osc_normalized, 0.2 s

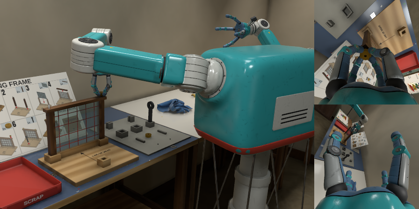R 496 -288 451, 10 99 -7, 99 -10 7, 126, tips 0 -73 123, 72 0 123, 0 72 123, -72 0 123. L 483 367 230, 2 0 -100, -93 -37 -2, 20, tips 0 14 123, 18 0 122, 0 -20 124, -16 0 122. Base. Camera -737 916 599, 79 -53 -30, -55 -84 4

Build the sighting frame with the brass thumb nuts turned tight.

[0.000, 0.000, 0.000, 0.000, 0.000, 0.000, -1.00, 0.000, 0.000, 0.000, 0.000, 0.000, 0.000, 0.000, 0.000, 0.000, 0.000, 0.000, 0.000, -0.003, 0.007, -0.001, -0.001, 0.001, -0.664, 0.91, 0.000, 0.000, 0.000, 0.000, 0.000, 0.000, 0.000, 0.000, 0.000, 0.000, 0.000, 0.000, 0.000, 0.000, 0.000]
